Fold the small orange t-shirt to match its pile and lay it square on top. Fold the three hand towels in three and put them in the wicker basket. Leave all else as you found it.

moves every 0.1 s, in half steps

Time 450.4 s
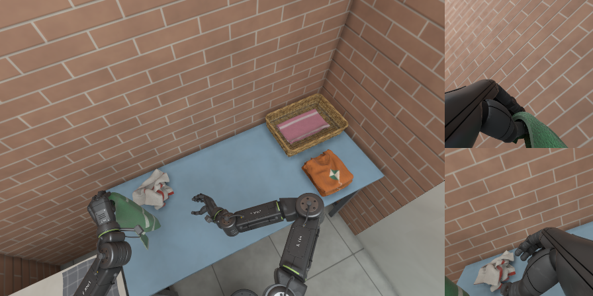C558 R449759342414550504504500600044t512511605i517567606m503568605r489568602l476570592e560723322 L391689329465557574525582449000t512471605i518460605m506458607r490462602l476460592e375718228

B507459486
B508452484
B509447482
B509442481
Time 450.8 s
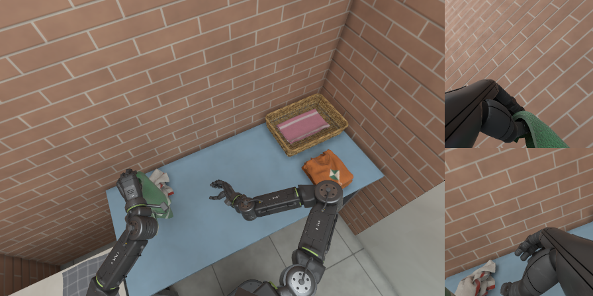C558 R470759359414550507508500600044t512511605i517567606m503568605r489568602l476570592e579723333 L411689349469557576523582447000t512471605i518460605m506458607r490462602l476460592e390718248

R502502499 B510439479
B510436479
B510435478
B510435478
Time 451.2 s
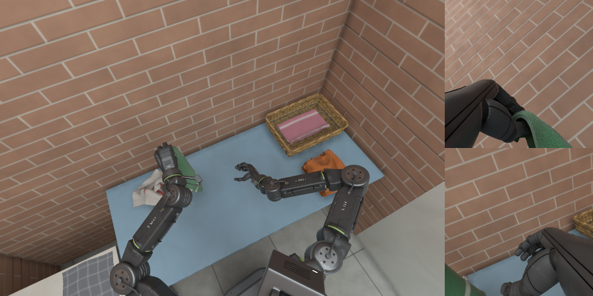C558 R498759380414550513515500599044t512511605i517567606m503568605r489568602l476570592e605723347 L439689374473557578519582446000t512471605i518460605m506458607r490462602l476460592e412718274

B511437478
B510439479
B510442480
B509446482
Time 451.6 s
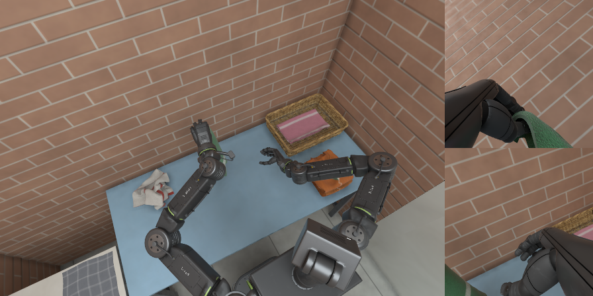C558 R528760398415550518521500598044t512511605i517567606m503568605r489568602l476570592e632723359 L468689396478557579516582445000t512471605i518460605m506458607r490462602l476460592e434718298

B508451484
B507457486
B506465488
B505473491
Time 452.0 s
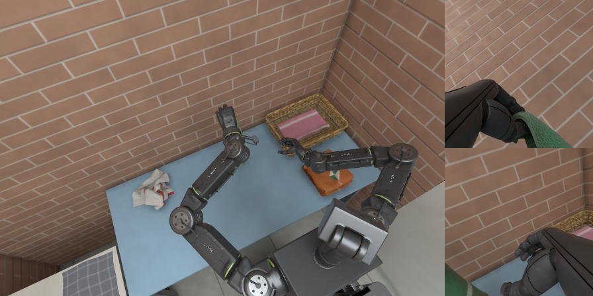C558 R549760410416550522525500597044t512511605i517567606m503568605r489568602l476570592e651723367 L490689411482557580513582444000t512471605i518460605m506458607r490462602l476460592e451718314

B503481494
B502489496
hold
hold
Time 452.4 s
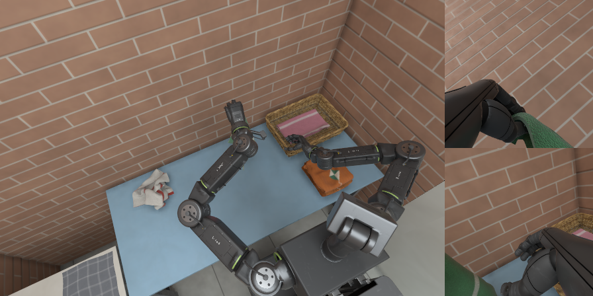C558 R555759414416550523526500596044t512511605i517567606m503568605r489568602l476570592e657723369 L496689415483557580513582444000t512471605i518460605m506458607r490462602l476460592e456718318

hold
hold
hold
hold
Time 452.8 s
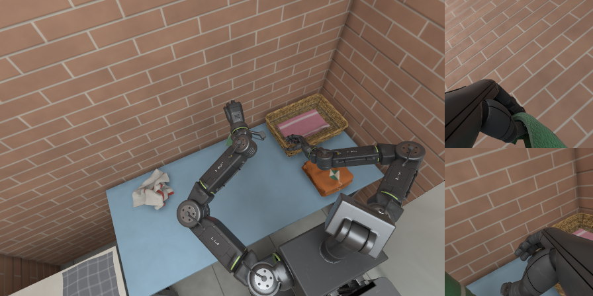C558 R555759413417550523526500596044t512511605i517567606m503568605r489568602l476570592e657723369 L495689414483557580513582444000t512471605i518460605m506458607r490462602l476460592e456718319

hold
hold
hold
hold
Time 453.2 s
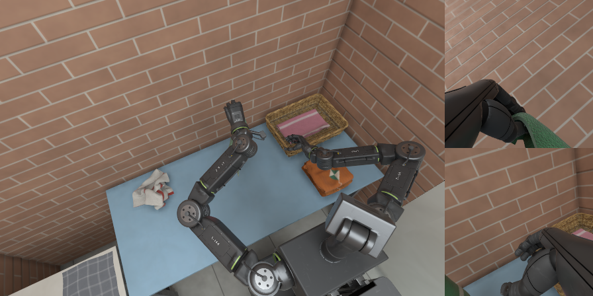C558 R555759413417550523526500596044t512511605i517567606m503568605r489568602l476570592e657723369 L495689414483557580513582444000t512471605i518460605m506458607r490462602l476460592e456718319

hold
hold
hold
hold
